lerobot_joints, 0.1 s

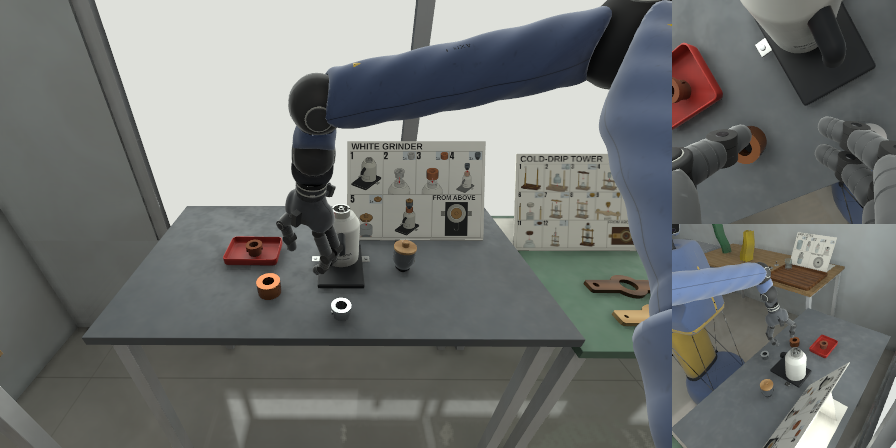R joints 118 35 -111 117 -70 7 -48, 730 -118 123, 20 6 -98, -75 -63 -19, 66, tips 0 -45 177, 15 43 178, -15 44 178. Torso joints 508. Base. Camera 142 -28 584, 81 -22 -54, -27 -96 0
{"j1.pos": 117.6, "j2.pos": 34.9, "j3.pos": -111.3, "j4.pos": 116.7, "j5.pos": -70.2, "j6.pos": 6.6, "j7.pos": -48.5, "grip.pos": 43, "thumb_x.pos": 0.0, "thumb_y.pos": -44.5, "thumb_z.pos": 176.5, "index_x.pos": 15.2, "index_y.pos": 43.2, "index_z.pos": 177.8, "middle_x.pos": -15.2, "middle_y.pos": 43.9, "middle_z.pos": 177.9, "t1.pos": 507.7, "forward.pos": 0.0, "left.pos": 0.0, "turn_left.pos": 0.0}

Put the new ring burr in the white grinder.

{"j1.pos": 119.2, "j2.pos": 36.7, "j3.pos": -114.5, "j4.pos": 120.1, "j5.pos": -70.1, "j6.pos": 10.5, "j7.pos": -31.1, "grip.pos": 43, "thumb_x.pos": 0.0, "thumb_y.pos": -44.8, "thumb_z.pos": 176.6, "index_x.pos": 15.2, "index_y.pos": 42.6, "index_z.pos": 178.1, "middle_x.pos": -15.2, "middle_y.pos": 44.2, "middle_z.pos": 177.8, "t1.pos": 507.9, "forward.pos": -0.2, "left.pos": -0.1, "turn_left.pos": 0.0}
